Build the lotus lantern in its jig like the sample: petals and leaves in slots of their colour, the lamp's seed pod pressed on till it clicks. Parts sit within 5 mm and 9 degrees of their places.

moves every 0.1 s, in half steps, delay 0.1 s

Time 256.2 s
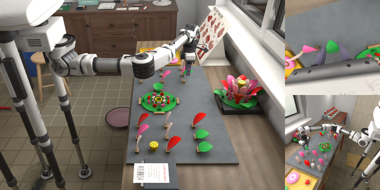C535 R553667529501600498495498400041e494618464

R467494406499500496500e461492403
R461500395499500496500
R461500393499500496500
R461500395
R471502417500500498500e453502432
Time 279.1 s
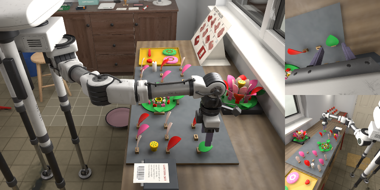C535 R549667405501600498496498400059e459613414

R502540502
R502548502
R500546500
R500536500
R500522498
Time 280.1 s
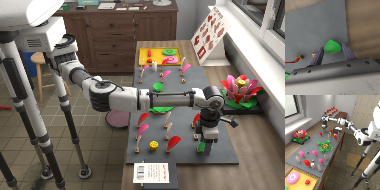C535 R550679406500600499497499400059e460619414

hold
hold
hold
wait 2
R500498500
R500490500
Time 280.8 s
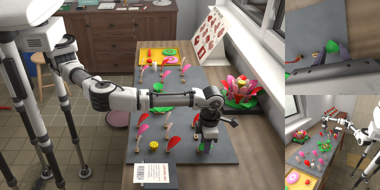C535 R550679406500600498497498400042e460619414

R500474500
R498450500
R497428505500496500500
R487412518500482500500e490452498
R475410534500464500500
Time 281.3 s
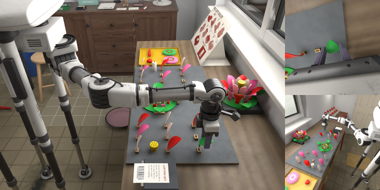C535 R549670406500600498497498400042e459615414

R458426555500442498500
R446450571502422498500e447476472
R438474585502410498500e443488470
R433490589502404500500e449500473
R429500592502402500500e456510477
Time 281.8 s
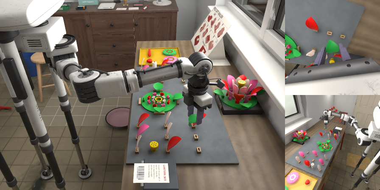C535 R539653420502600499550498413042e448607409

R429502592502402500500e460514480
R430502594502402500500e469514485
R430502594504400501500e480518489
R430502594504400501500e487518492
R429502592504402501500e493518495
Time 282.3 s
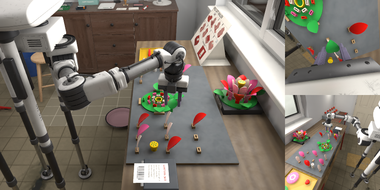C535 R520653444501600502598499482042e439609404

R429502592502402502500e500512498
R429502592502402502500e503486504
R430502594502402502500e509484505
R429500592502402502500e522496509
R431504592503402504500e539512514
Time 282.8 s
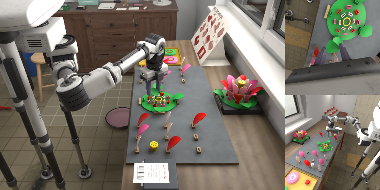C535 R502653467498600503577500564042e439609404

R434510585503406504500e537498516
R443528574503420504500e531484517
R454546558500438502500e528496514
R473564535500462502500e526524510
R487570518502480502500e514540502
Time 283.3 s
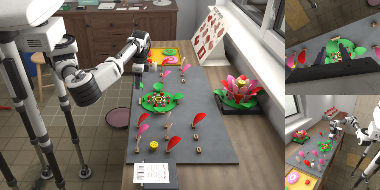C535 R487658487494600500512501599042e447608408

R495558507
R498538502
R500518500
hold
hold
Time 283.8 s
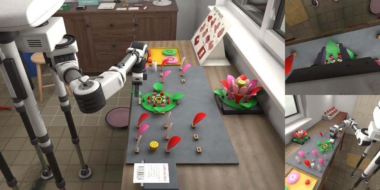C535 R485671489493600500503500600042e449615408

hold
R508502499498500498500
R514504498
R516504498498500500500
R514504498498500500500
R508506499
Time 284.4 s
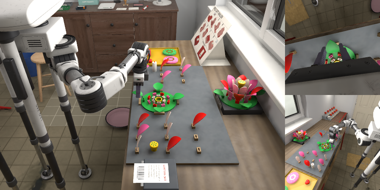C535 R487671489493600499503501600042e450616409

R502508500
R502512500
R502514500
R504514499
R502514500
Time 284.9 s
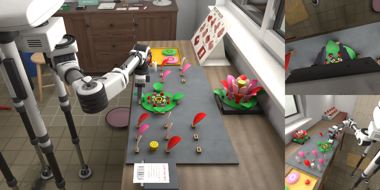C535 R488674489493600498503502600042e451617409

R500512500
R500508502
R500504500
hold
hold
R500502500500500500518
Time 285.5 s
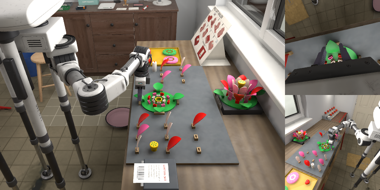C535 R488676489493600498503502600042e451618409

hold
hold
hold
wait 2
R500492500e500486502
R500482500
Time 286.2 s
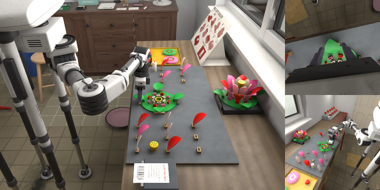C535 R488676489493600498503502600060e451618409

R502462498500504500500
R505440491500512500500
R512428474500530500500
R519434451500554500500e455460483
R527454429500578498500e440468477
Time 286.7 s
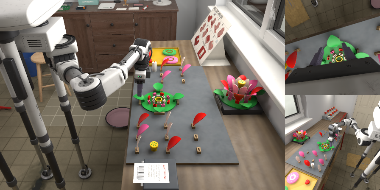C535 R489665487494600499513502599060e449612408

R535476412500598498500e429474475
R541490400500610498500e432482478
R543498396500614498500e437480484
R542500396498616498500e448482488
R543500396498616498500e456482493
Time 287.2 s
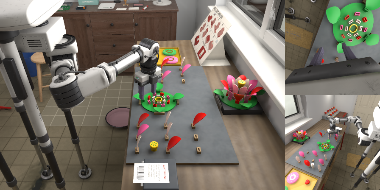C535 R498659464497600504584501555060e432605403

R543500396498614498500e471482498
R543500396498614500500e478480499
R543500396498614500500e488482502
R542500394496614501500e497480505
R540500395496614501500e505480507
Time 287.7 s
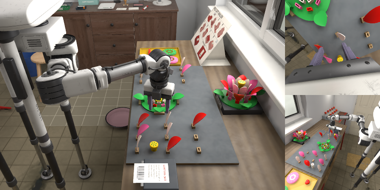C535 R509659437501600503590500457060e425601402

R541498397496614501500e515484508
R538498403498606502500e522488509
R533500416498592502500e524492508
R525504437498570500500e523496506
R516508463498544500500
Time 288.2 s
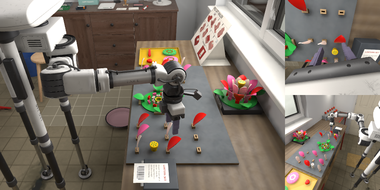C535 R519659412500600499517499401060e429597404

R507516483500522500500
R503524493
R500522498
hold
hold
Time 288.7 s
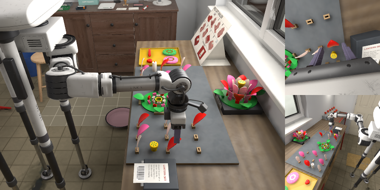C535 R521663407500600499495499400060e431599404

R500500502
hold
R500504500500500500496
R500512498
R500524498
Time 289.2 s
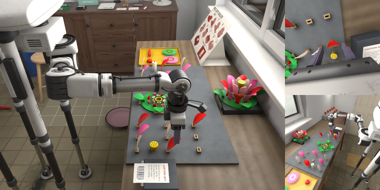C535 R521663407500600499496499400060e431600403

R502536500
R502538500500500502500e506512499
R500532500
R500518498
hold
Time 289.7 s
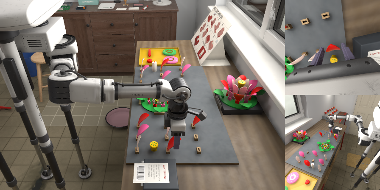C535 R521671407499600499496499400056e432603403

hold
hold
R500500500500500500478
hold
hold
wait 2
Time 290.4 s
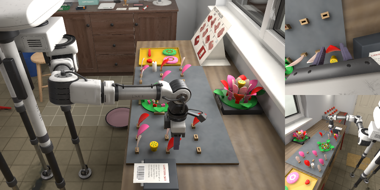C535 R521672407499600499496499400045e432604403

hold
R500494500
R500482500
R498462502498498500500
R499442504500496500500
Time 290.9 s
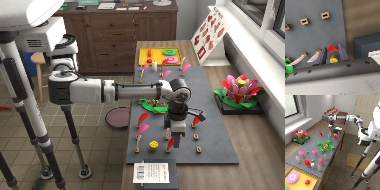C535 R521671407499600499496499400036e432603403

R494438515500488500500e493468507
R489450532500472498500e486472504
R483468557500450498500e484482500
R476486583502428498500e481494497
R469498600502414500500e485502496
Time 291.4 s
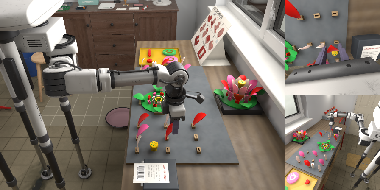C535 R519658413501600498515498401036e429597404

R467502610502406498500e489508496
R465500613502402498500e497512496
R465500613502402500500e506512497
R465500613502402500500e518516499
R465502615502402500500e527518502
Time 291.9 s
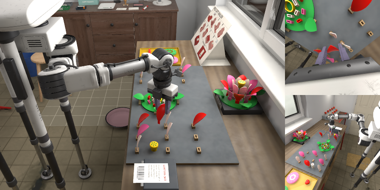C535 R511657440502600501583499444036e427598403

R463502613502402500500e533516505
R463502613504402501500e544518509
R465500613504402501500e555518514
R465500613502404502500e566518520
R464500609502404502500e571514525
